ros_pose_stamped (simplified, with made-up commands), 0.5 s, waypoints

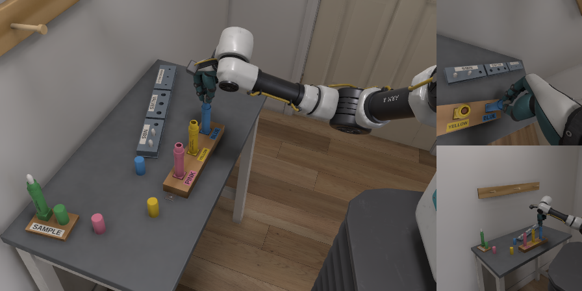R 458 -503 153, -6 1 -100, 64 -77 -4, 4, tips 15 35 124, 24 53 126, 6 56 125, -10 41 60, -22 40 54. Base. Camera 377 353 833, 3 -71 -71, -99 -10 5
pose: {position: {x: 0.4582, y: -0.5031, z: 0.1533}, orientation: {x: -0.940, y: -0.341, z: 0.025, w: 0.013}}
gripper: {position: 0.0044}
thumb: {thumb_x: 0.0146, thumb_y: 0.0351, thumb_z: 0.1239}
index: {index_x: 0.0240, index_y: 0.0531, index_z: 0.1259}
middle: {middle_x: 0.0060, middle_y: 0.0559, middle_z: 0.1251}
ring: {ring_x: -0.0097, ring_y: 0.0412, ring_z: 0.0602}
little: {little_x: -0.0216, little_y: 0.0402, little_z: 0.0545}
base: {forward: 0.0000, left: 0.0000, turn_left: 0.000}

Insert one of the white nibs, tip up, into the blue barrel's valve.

pose: {position: {x: 0.4581, y: -0.5032, z: 0.1534}, orientation: {x: -0.940, y: -0.341, z: 0.025, w: 0.012}}
gripper: {position: 0.0261}
thumb: {thumb_x: 0.0149, thumb_y: 0.0266, thumb_z: 0.1241}
index: {index_x: 0.0239, index_y: 0.0673, index_z: 0.1249}
middle: {middle_x: 0.0060, middle_y: 0.0666, middle_z: 0.1254}
ring: {ring_x: -0.0097, ring_y: 0.0397, ring_z: 0.0633}
little: {little_x: -0.0211, little_y: 0.0387, little_z: 0.0570}
base: {forward: -0.0001, left: -0.0002, turn_left: 0.000}
